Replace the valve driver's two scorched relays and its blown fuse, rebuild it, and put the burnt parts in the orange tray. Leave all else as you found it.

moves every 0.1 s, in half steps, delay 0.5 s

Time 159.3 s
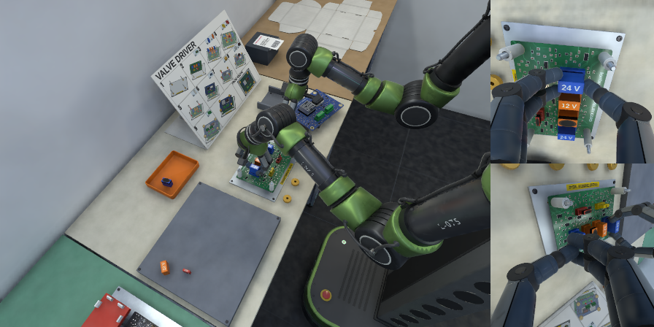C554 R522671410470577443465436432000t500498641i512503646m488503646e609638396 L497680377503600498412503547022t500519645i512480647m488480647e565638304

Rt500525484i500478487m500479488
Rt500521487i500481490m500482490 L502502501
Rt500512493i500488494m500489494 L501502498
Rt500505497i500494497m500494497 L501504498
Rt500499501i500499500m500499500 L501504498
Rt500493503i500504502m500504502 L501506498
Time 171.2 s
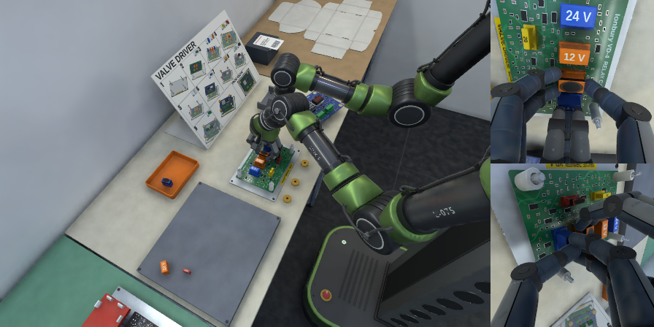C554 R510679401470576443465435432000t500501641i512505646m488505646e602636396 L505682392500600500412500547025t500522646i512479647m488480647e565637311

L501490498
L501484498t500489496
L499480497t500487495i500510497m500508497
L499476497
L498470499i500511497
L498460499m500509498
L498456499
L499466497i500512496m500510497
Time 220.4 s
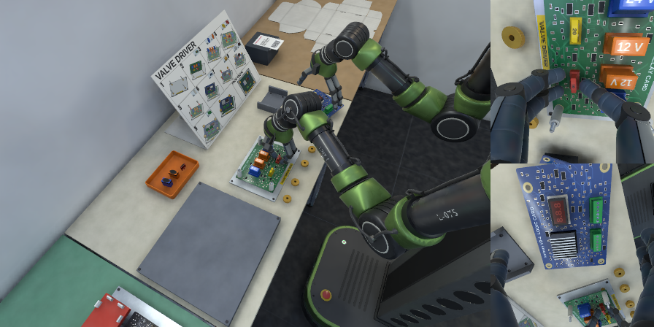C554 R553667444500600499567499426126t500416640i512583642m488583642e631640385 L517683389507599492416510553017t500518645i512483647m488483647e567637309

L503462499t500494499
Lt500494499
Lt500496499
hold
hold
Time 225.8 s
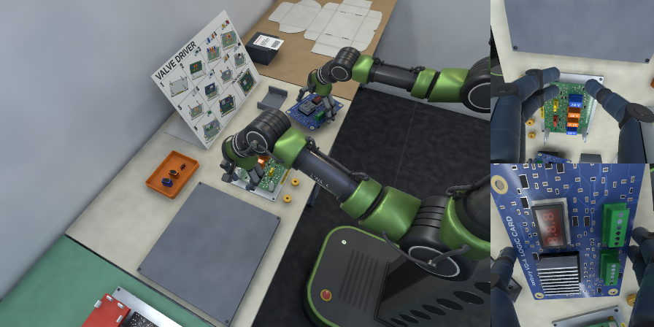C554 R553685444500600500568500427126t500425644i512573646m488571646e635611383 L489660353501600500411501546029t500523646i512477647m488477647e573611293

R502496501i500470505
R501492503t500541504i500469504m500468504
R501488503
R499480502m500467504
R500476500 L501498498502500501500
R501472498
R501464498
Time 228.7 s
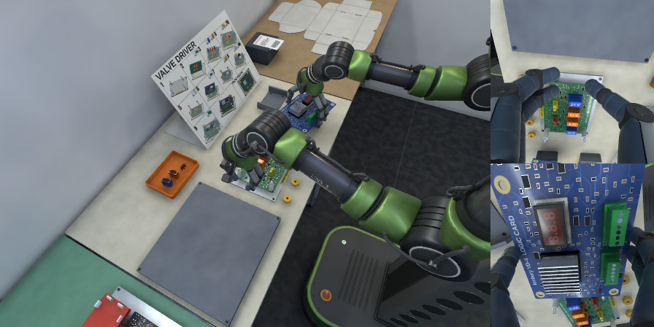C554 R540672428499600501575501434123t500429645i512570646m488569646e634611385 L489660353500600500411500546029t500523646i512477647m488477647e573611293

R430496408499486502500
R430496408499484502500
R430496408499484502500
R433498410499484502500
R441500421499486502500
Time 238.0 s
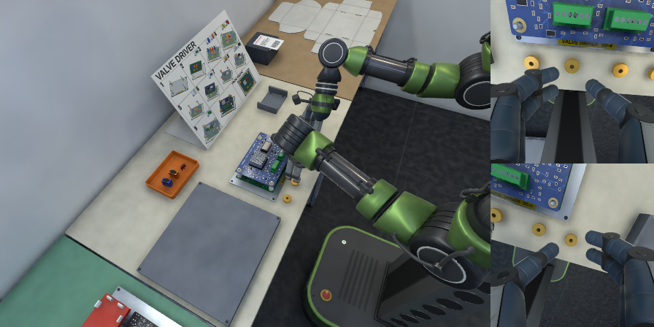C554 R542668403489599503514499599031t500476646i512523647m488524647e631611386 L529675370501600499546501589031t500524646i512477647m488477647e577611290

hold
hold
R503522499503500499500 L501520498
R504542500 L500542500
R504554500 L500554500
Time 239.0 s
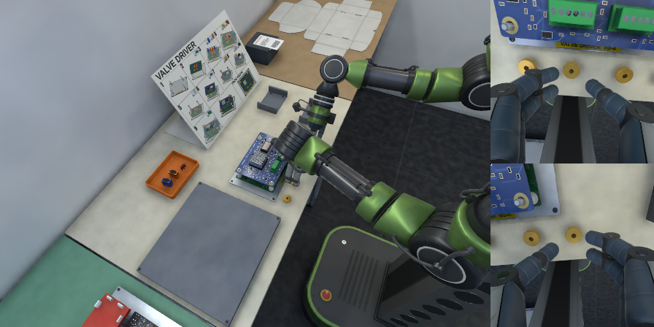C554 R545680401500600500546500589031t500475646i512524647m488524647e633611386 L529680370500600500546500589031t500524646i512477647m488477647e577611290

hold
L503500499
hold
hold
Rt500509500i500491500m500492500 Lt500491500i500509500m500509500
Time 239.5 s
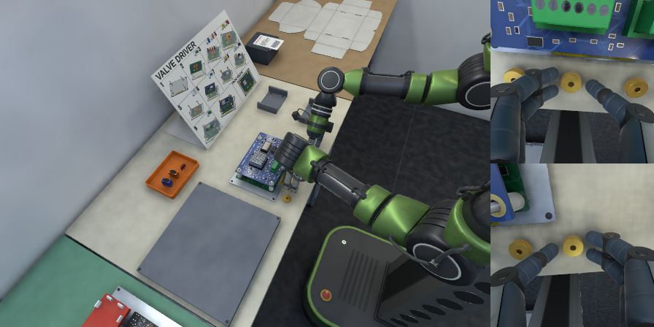C554 R546689402500600500546500589031t500475646i512524647m488524647e632611386 L529689370500600500546500589031t500524646i512477647m488477647e576611291

Rt500512500i500488500m500488500 Lt500498499i500502499m500502499
Rt500504500i500498500m500497500 Lt500492498i500506498m500507498
Rt500506498i500495499m500495499 Lt500495500i500506500m500506500
Rt500511495i500492496m500492496 Lt500497501i500504501m500504501
Rt500517493i500486495m500486495 Lt500503501i500499501m500500501
Lt500496498i500502498m500503498
Ri500487495 Lt500488495i500507496m500508496
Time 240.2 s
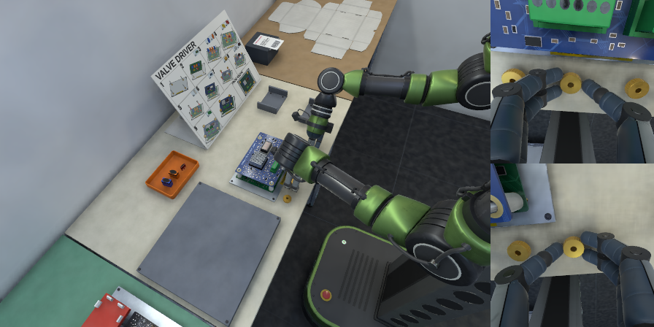C554 R546689402500600500546500589017t500483646i512517647m488517647e632611386 L529689370500600500546500589022t500520645i512481646m488481647e576611291

Rm500487495 Lt500483493i500512495m500512495
Lt500486494i500511496
R501490498 L501490498t500486494i500512496m500512495
R501472498 L501474498
R501448498 L501450498t500487495
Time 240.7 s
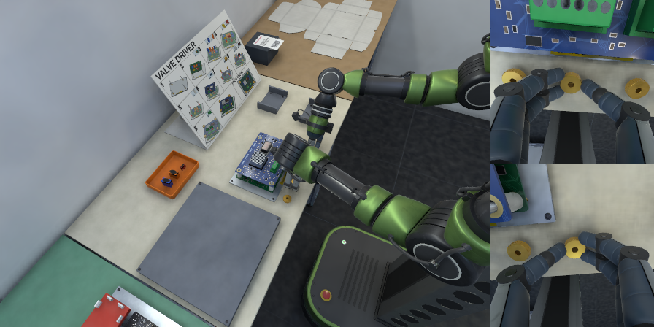C554 R546689402500600500546500589013t500485644i512515646m488516646e632611386 L529689370500600500546500589017t500518645i512483646m488484646e576611291

R501422498 L501428498
R491408500500496500500 L497412498500490500500
R474408501500488500500 L488408493500474500500
R446426506500474500500 L472422489500450500500
R418454511500460500500 L454450484498424499500
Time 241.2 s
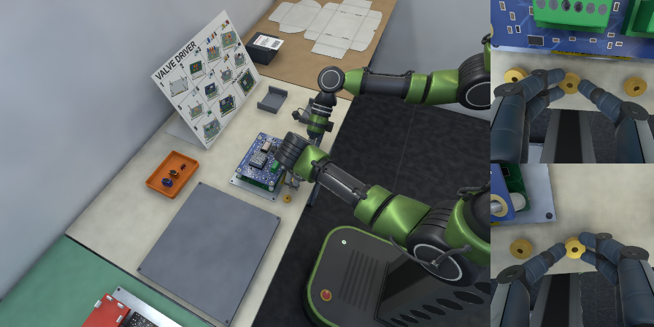C554 R546687402500600500546500589013t500485644i512515646m488516646e632611386 L529687370500600500546500589013t500515644i512484646m488485646e576611291

R398478514501450498500 L441476478498404499500
R387492514501446498500 L434490475500392500500
R385496513500444500500 L434496475501390503500
R385496513500444500500 L436496476501392503500
R387496513500444500500 L446504481501408503500
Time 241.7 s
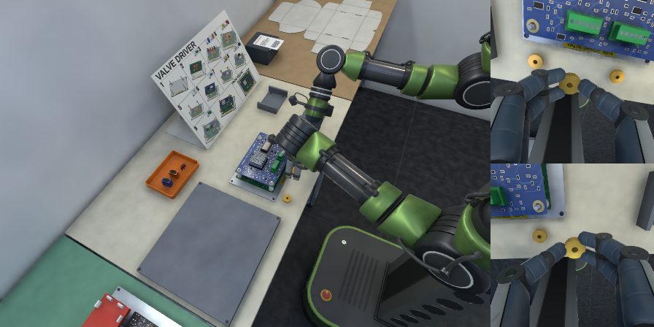C554 R541671402500600500539500592013t500485644i512515646m488516646e630611387 L526671369500600500532500595013t500515644i512484646m488485646e578611288

R389496514500444500500 L462516486501432503500
R406502512500452500500 L477520492501460503500
R432512508499464502500 L490516497499480502500
R461516504
R483512502499490502500
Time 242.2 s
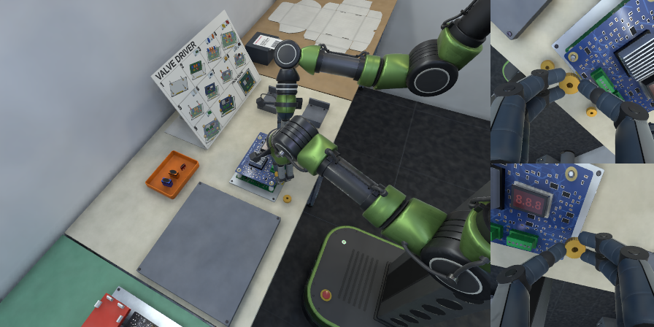C554 R518670405500600501503499600013t500485644i512515646m488516646e604608395 L514669364501600499462501592013t500515644i512484646m488485646e580611286

L503498499
hold
hold
hold
hold
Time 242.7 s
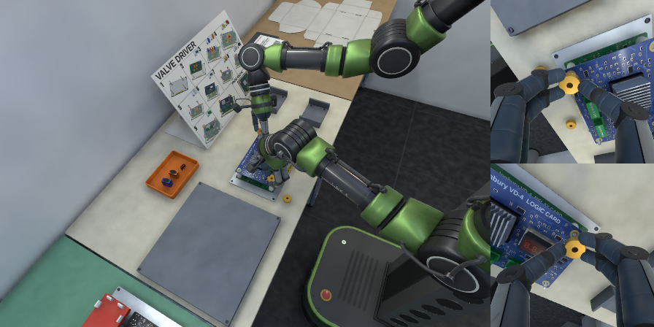C554 R503672407500600500476500597013t500485644i512515646m488516646e581598401 L509672363500600499441501581013t500515644i512484646m488485646e580611287

hold
R501502498 L503502499502500501500
R501506498501500498500 L503504499
R501508498 L503508499
R501508498 L503508499
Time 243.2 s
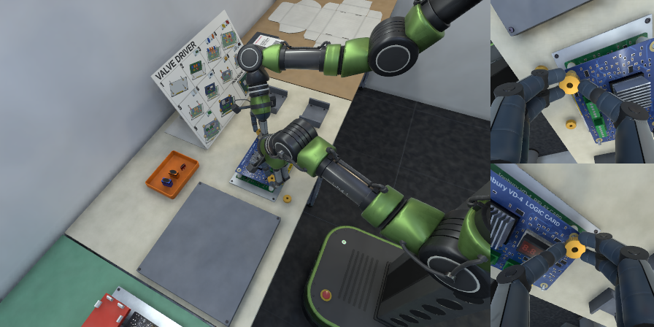C554 R502672407500600500475500597013t500485644i512515646m488516646e579597401 L509672363500600499441501580013t500515644i512484646m488485646e580611287

R501508498 L502508501
R501508498 L502508501
R501506498 L502508501
R503506499 L503508499
R503504499
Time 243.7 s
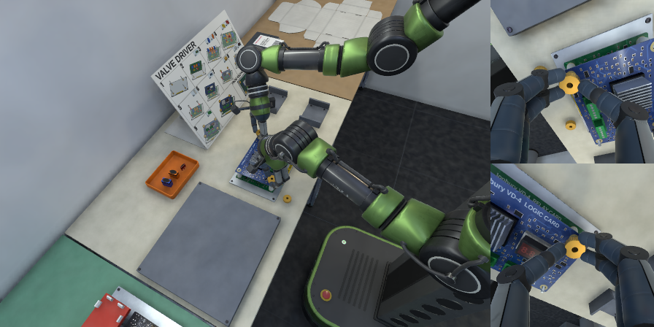C554 R502673407500600500475500597013t500485644i512515646m488516646e579596401 L509673363500600500441500580013t500515644i512484646m488485646e580611287

hold
hold
hold
R502500501 L501500498
R502502501 L501502498
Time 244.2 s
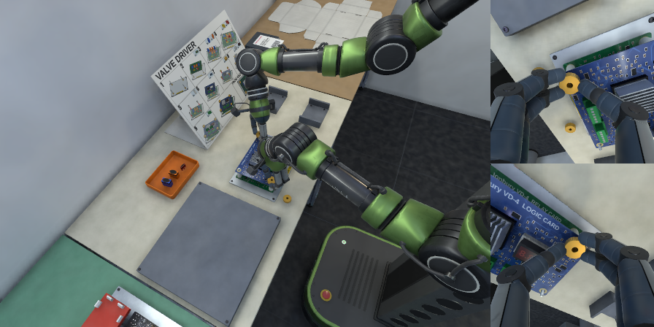C554 R502675407501600500475500597013t500485644i512515646m488516646e578596401 L509675363500600500441500580013t500515644i512484646m488485646e580611287

hold
R500502500500506500500 L501504498500506500500
R500502500500534500500 L501502498500536500500
R502502501500566500500 L502502497500572500500
R501502503500598500500 L504502497500606500500
R501502503499620502500 L504502497500630500500
R501500503499632502500 L504500497503644499500
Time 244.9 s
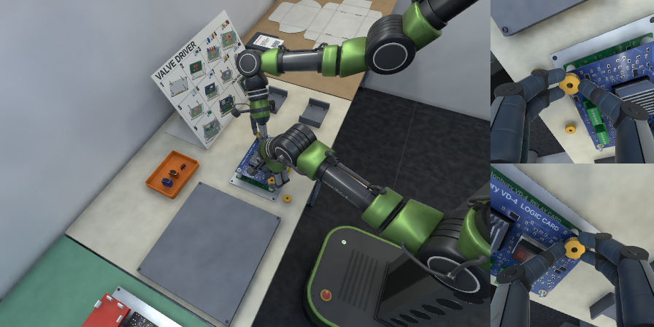C554 R502676407501600500475500597013t500485645i512515646m488515646e578596402 L510676363500600500441500580013t500515644i512485646m488485646e580611287

R502500501499638502500i500490497 L503500499503652499500m500509497
R502500501499640502500 L501500498504654497500
R502500501501642503500 L501500498501656498500
R502502501501638503500 L501500498501652498500
R502502501501634503500 L501500498499648497500
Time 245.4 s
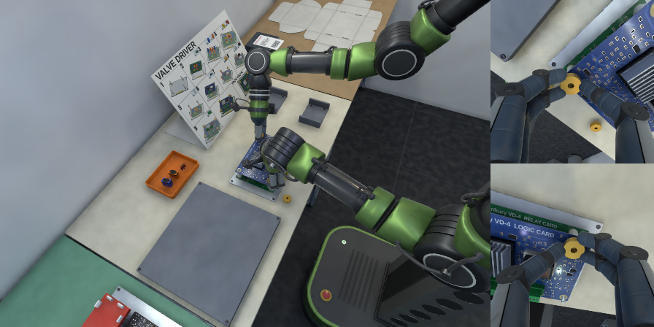C554 R502676407501600501518499598013t500484645i512514645m488515646e585600400 L510676363500600499483501599013t500516645i512485645m488486645e577611289

R502500501500610504500 L501500498500622496500
R500500500500572504500 L501500498500578496500
L503500499499540497500
hold
hold
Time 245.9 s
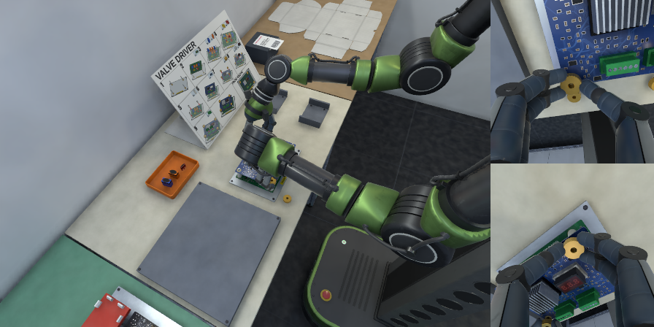C554 R502676408502600500590498544013t500484645i512514646m488515646e599607395 L510676363499600500576501565013t500516645i512486645m488486645e565610299

hold
hold
R503498499500496500500t500508497i500494498m500494498 L500498500500496500500t500493497i500506498m500505498
R503496499500488500500t500499500i500499500m500499500 L500496500500486500500t500501500i500501500m500501500
R503492499501454498500t500498500i500501500m500501500 L500492500500450500500t500502500i500499500m500499500
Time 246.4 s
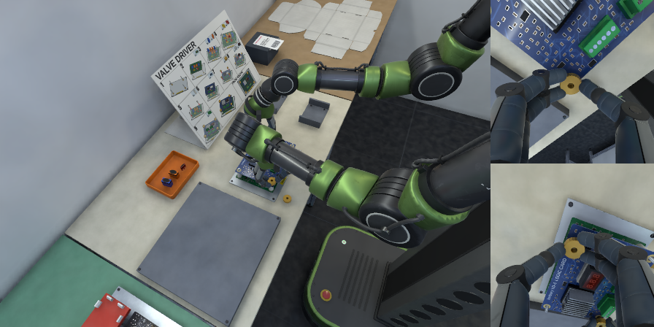C554 R502676408500600499600500496013t500484645i512514646m488515646e603608392 L510676363500600500599499517013t500516644i512485645m488486645e559608305

R503486499501418498500t500497500i500503500m500503500 L502486501500410500500t500502500i500497500m500497500
R503486499500388500500t500497500i500504500m500504500 L502486501500376500500t500502500i500496500m500497500
R501488498499372502500 L502490501500360500500
R502494497499366502500 L503494499502352501500
R499496497498362503500 L503498499502350501500m500498500
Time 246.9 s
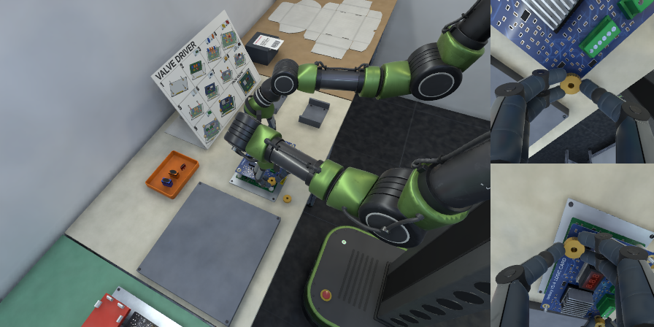C554 R502676408500600499600500499016t500483645i512515646m488516646e604608392 L510676363501600500598499520015t500518645i512485646m488485646e559608305

R499498497497362501500 L501498498502350501500t500501500i500499500m500498500
R499498497497364501500i500501500 L500500500502352501500t500502501i500498501m500497501
R501504498498370499500t500499500i500502500m500501500 L499504502503358504500
R501510498498378499500 L499510502503368504500
R504510497498406499500 L501510503504400505500
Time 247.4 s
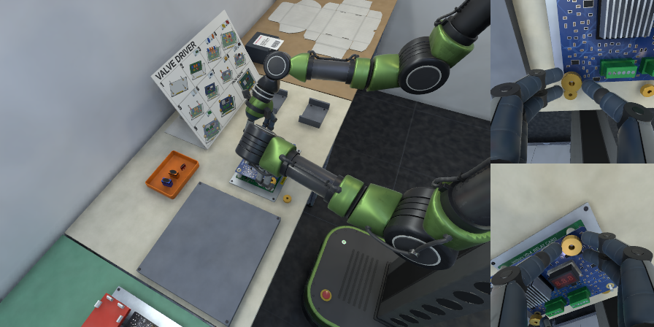C554 R502675408501600501573498568023t500479645i512519647m488519646e598606396 L510674363500600499550501587021t500520645i512481646m488482646e568611297

R504504497497442498500t500499500m500501500 L501506503504440505500
R504500497498474499500 L502502501503472504500
L502500501
hold
hold
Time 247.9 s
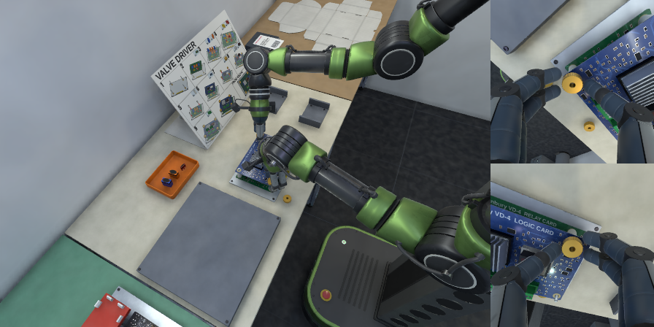C554 R502676407500600501493499600025t500478645i512521647m488520646e583599401 L509675363501600499456502590026t500522646i512479647m488479647e579611288

R502498501500502500500t500501500i500498500m500499500 L501500498500502500500t500498500i500502500m500502500
R500498500500504500500t500509500i500495500m500491500 L501500498498504499500t500494500i500505500m500505500
Rt500510500m500490500 L501500498498506499500
R502498501500510500500t500504500i500495500m500496500 L503500499498512499500t500494500i500505500m500506500
R502498501500538500500t500499500i500495500m500501500 L503500499500542500500t500499500i500506500m500501500
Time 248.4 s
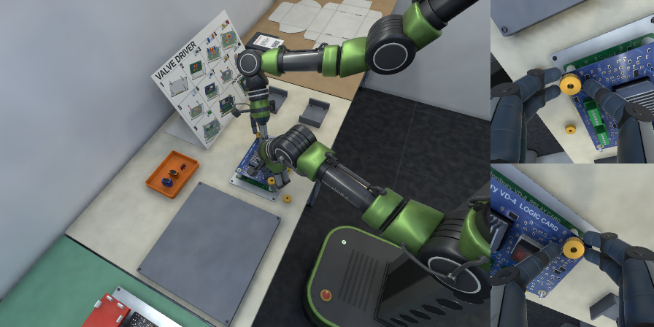C554 R502676407500600500475500597026t500478645i512521647m488521646e578596402 L509676363500600501440499580026t500522646i512479647m488479647e580611287

R502500501500572500500i500495500 L504500497500578500500t500495498i500503499m500504499
R500500500500602500500t500507498i500498499m500494499 L503500499500610500500t500488495i500508497m500508497
R501500498500620500500t500515495i500494497m500489497 L504498500500630500500t500481492i500511495m500512495
R503498499499630502500t500521491i500491495m500485494 L504498500502642501500t500481491m500512495
R502498501501634503500i500490496m500487495 L504496500503648499500t500481491i500509496
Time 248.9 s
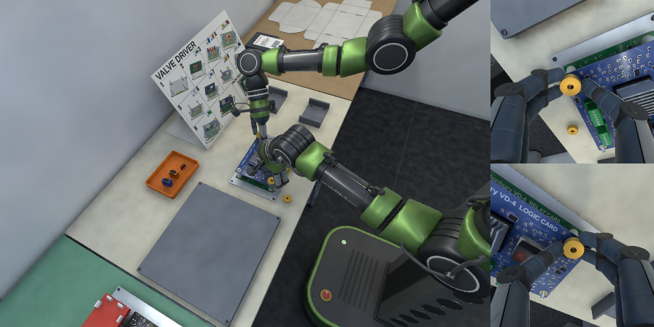C554 R502676407500600500479500598018t500482646i512516647m488517647e578596402 L509676363500600500444500583018t500518646i512483647m488483647e580611287

R502498501501636503500t500519492 L505496498501652498500t500482492
R502496501501638503500 L504496497501652498500
R502496501501636503500m500487495 L505496496501648498500
R502496501501630503500 L503496495499644497500
R500496500502604505500 L503496495499614497500
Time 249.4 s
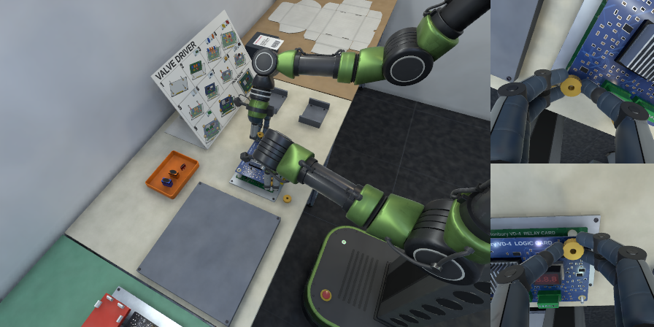C554 R502676408501600500548499588014t500483645i512513646m488515646e589602399 L510677363499600499517502598013t500517645i512487646m488486646e575611291

R500496500502566505500 L502496497497572496500
hold
hold
hold
L502496497
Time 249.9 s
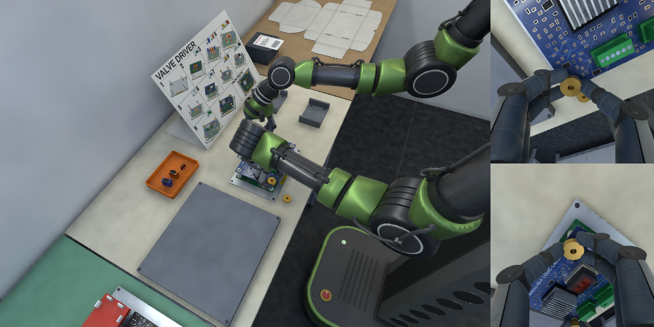C554 R502676408502600499599498516013t500484645i512513646m488515646e601607394 L510677363498600501592501538013t500516645i512487646m488485646e563610301

Rt500516493 Lt500484493
R501496498500498500500t500508497i500495498m500493498 L502494497500498500500t500492497i500505498m500506498
R501494498500494500500t500499500i500500501m500500501 L502494497500494500500t500501500i500500501m500499500
R503490499500468500500t500498500i500501500m500502500 L501490498500466500500t500502500i500499500m500498500
R504486497500432500500t500497500i500502500m500502500 L501484498499426502500t500503500i500497500m500497500
R504486497500398500500t500497500i500503499m500503499 L501484498499388502500t500503500i500496499m500497500
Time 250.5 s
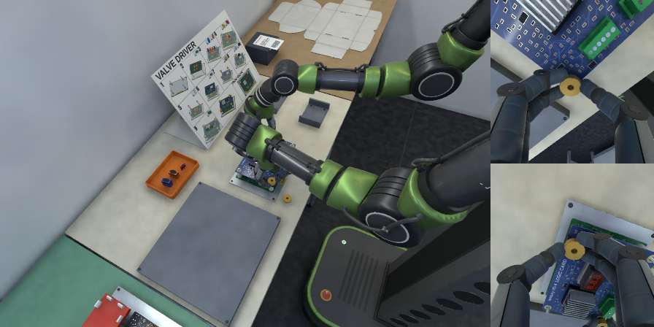C554 R502676408500600499600500495013t500485645i512514646m488516647e604608392 L510677363500600500599500517013t500516645i512486646m488485646e559608305

R502488497500376500500t500496500i500505500m500504499 L501488498500364500500
R501494498499366502500t500496500i500505500 L502494501502354501500
R499496497499362502500m500502500 L502498501503352499500
R499496497499362502500t500499500 L502498501502350501500t500501500i500499501m500499500
R499496497497362501500 L500498500502350501500i500498501
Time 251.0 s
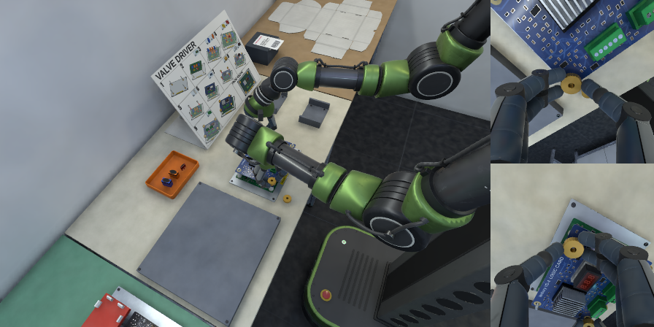C554 R502675408501600500599499516019t500481646i512516646m488518647e603608393 L510675363499600500593501538019t500520645i512483646m488482646e560609303

R501500498497368501500 L500502500503356502500t500501500m500499500
R503508499498374499500 L500508500503364504500m500499500
R504512497498394499500 L499512502504384505500
R504508497498428499500 L500508504504422505500
hold
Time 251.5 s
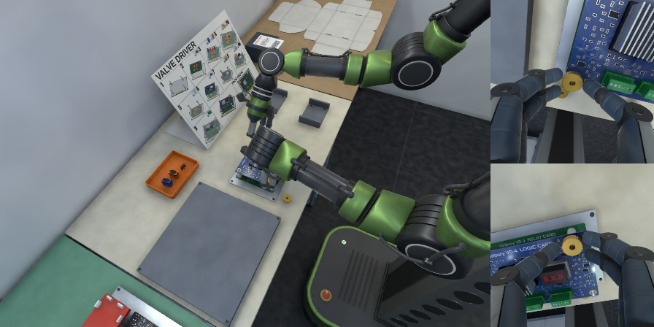C554 R502674408501600501549499587027t500477646i512521646m488522647e594604398 L510674363501600498519502598024t500521645i512480646m488480647e572611293

hold
hold
hold
hold
R501498498500502500500t500507500i500494500m500495500 L501500498497502501500t500494500i500505500m500505500
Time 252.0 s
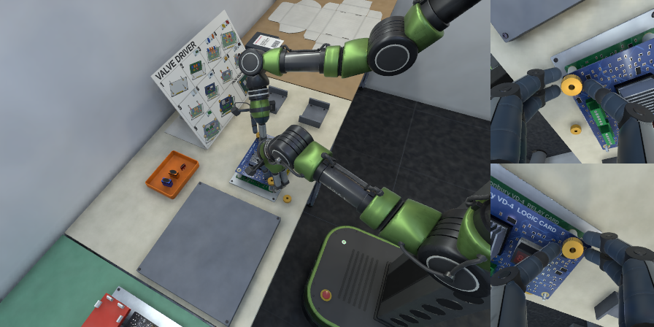C554 R502676407500600500479500598027t500477646i512521646m488522647e579597402 L509676363501600500444501583025t500522645i512479647m488479647e580611287

Rt500511500i500490500 L501500498497504501500t500490500
R501498498500504500500t500505500i500495500m500495500 L501500498497506501500t500495500i500505500m500505500
R503498499500510500500t500500499i500495500m500494500 L503498499500512500500t500501500i500505500m500501500
R502500501500540500500t500505498i500497499m500497499 L504500497498542499500t500499500i500501500
R500500500500572500500t500512495i500492497m500493497 L504500497500576500500t500491497i500504498m500506498
R501500498500602500500t500516494i500491496m500491496 L503500499500610500500t500483494i500508496m500511496
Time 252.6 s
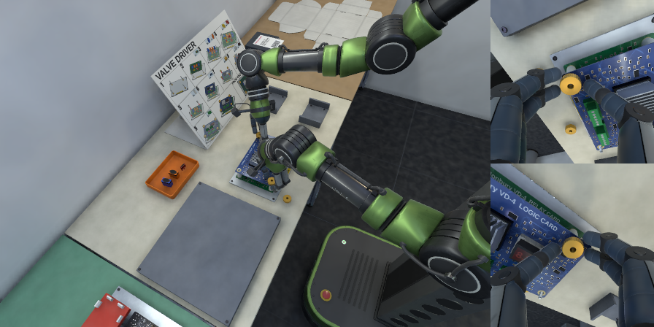C554 R502676407500600500475500597026t500478646i512520646m488521647e578596402 L509676363500600500441500580024t500521645i512480647m488480647e580611287

R500498500500620500500t500516494i500491496m500491496 L504498500501632498500t500479491i500512495m500514495
R502498501500630500500t500516494i500490496m500490496 L507498499501644498500i500510496m500512495
R502498501499634502500t500518493i500489496m500489496 L507498499501650498500i500508497
R502496501501636503500 L506498497503650499500t500481492
R502496501501638503500m500489496 L505498496501650498500m500511496
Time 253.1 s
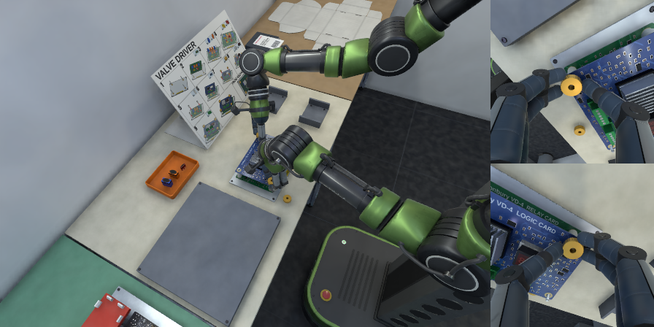C554 R502676407500600500492500600016t500483645i512514646m488516647e581597401 L509676363500600499456501590018t500519646i512484647m488483647e579611288

R502496501501636503500 L505498496501648498500
R502498501501632503500 L503496495499644497500
R500496500503604504500 L503496495497616496500
R500496500503564504500 L503496495497572496500
R501496498503530504500
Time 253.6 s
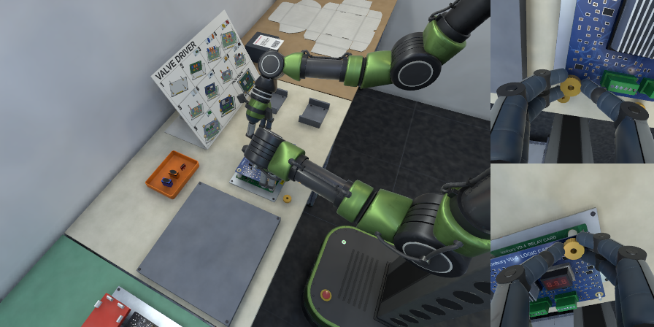C554 R502676407502600500570499572013t500484645i512513646m488516646e595605397 L510677363498600499547502588014t500517645i512487645m488485646e570611295

Rt500514494i500490496m500490496
Rt500512496i500492497m500492497 Li500511496
hold
Rt500511496 Lt500484493
R501496498500498500500t500505498i500496499m500496499 L501496498500498500500t500492497i500505498m500505498
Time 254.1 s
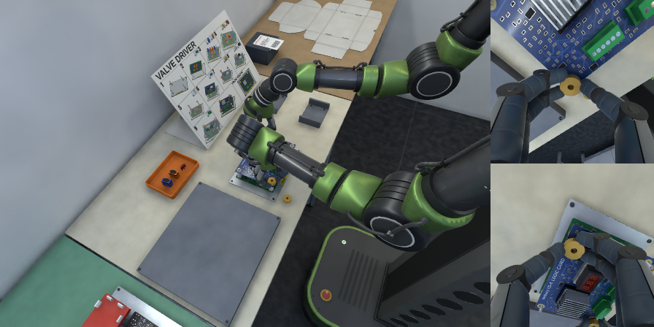C554 R502676408501600499600499501013t500485645i512514646m488516646e603608392 L510676363499600501598501522013t500516645i512486646m488485646e560609304

R501496498500494500500t500500499i500499500m500499500 L501496498500494500500t500501500i500499500m500499500
R503492499500470500500t500498500i500501500m500501500 L499492497500466500500t500502500i500498500m500498500
R503486499500432500500t500497500i500503500m500503500 L499486497499426502500t500503500i500497500m500497500
R503484499500398500500t500497500i500504500m500504500 L501484498499388502500t500503500i500496500m500496500
R502488497500376500500t500497500m500504500 L502488501500366500500m500497500
R502492497499368502500m500502500 L502494501503356499500t500501499i500499500
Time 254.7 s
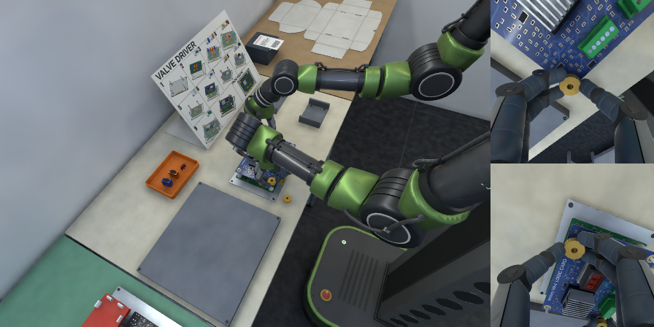C554 R501676408500600500600500496014t500484645i512514647m488517646e604608392 L510676363500600500599500517013t500516645i512485646m488485646e559608305

R499496497499364502500t500499499 L502498501503352499500
R498496499497362501500t500499500i500502500 L502498501502350501500t500501500i500499500m500499500
R499496497497362501500 L500498500502350501500
R501500498497366501500 L500502500503354504500
R504508497498374499500 L500508500503362504500t500501500
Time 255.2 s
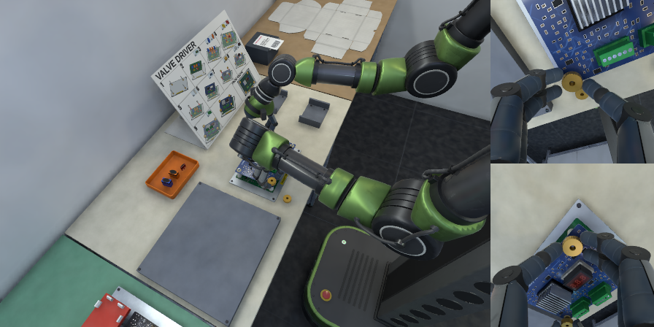C554 R502675408501600501592499540023t500479646i512518647m488520647e601607394 L510675363499600499579502562023t500521646i512481646m488480646e565610299

R504512497498392499500 L501512503503384504500
R504508497498428499500 L500508504504424505500
L501504503
hold
hold
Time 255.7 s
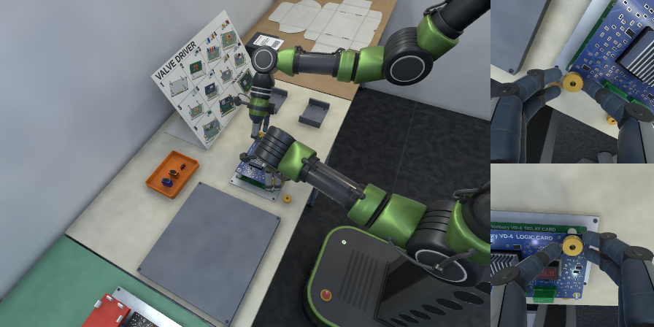C554 R502675408500600501523499597026t500478645i512521647m488521647e587601400 L510675362501600498489503599025t500522645i512479646m488479646e577611290

hold
hold
R500500500500502500500t500505500i500494500m500494500 Lt500494500i500505500m500505500
R500500500500504500500 L503500499500502500500t500490500i500509500
R501498498500506500500t500505500i500494500 L503500499500504500500t500493500
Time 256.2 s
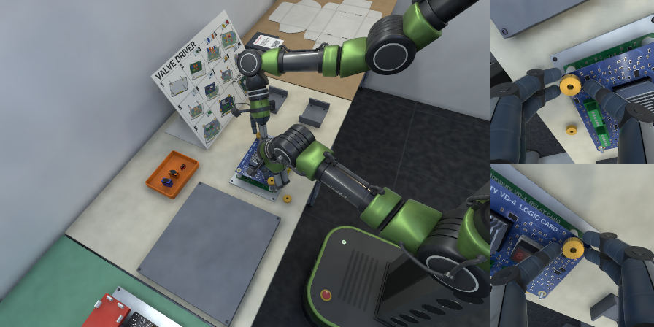C554 R502676407500600500475500597026t500478645i512521647m488521647e578596402 L509676363500600500441500581026t500522645i512479646m488479646e580611287

R503498499500512500500t500500499i500494500m500494500 L503498499500512500500t500501500i500504500m500501500
R503498499500538500500t500504499i500497499m500497499 L504500497498542499500t500496498i500501499m500503499
R502500501500570500500t500510496i500492497m500491497 L504500500498578499500t500489495i500506497m500508497
R503500499500600500500t500517493i500489494m500487494 L504500500501610498500t500482493i500510496m500512496
R503498499500620500500t500517493i500489495m500486494 L504498500501632498500t500481492i500511496m500512496
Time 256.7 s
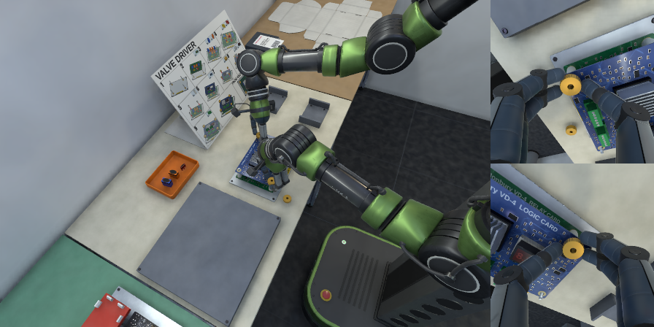C554 R502676407500600500476500597019t500481646i512516647m488517647e578596402 L509676363500600500441500581017t500517646i512484646m488482647e580611287

R503498499500630500500t500517493 L505498498503644499500t500482493
R501496498499636502500 L505498498503650499500
R501496498499638502500 L505498498503650499500t500483493
R502496501501638503500 L505498498501650498500
R502496501501634503500 L505496496499648497500
